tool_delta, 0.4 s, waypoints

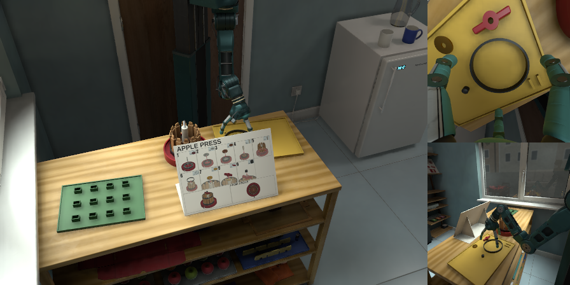R 115 1268 1552, 0 100 0, -62 0 78, 148, tips 0 -87 151, 75 43 151, -73 42 152. Base. Camera 1344, 0 65 76, 100 1 0

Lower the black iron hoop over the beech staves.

R501501551500500501500t500499500i499500500m498502498 B500500500
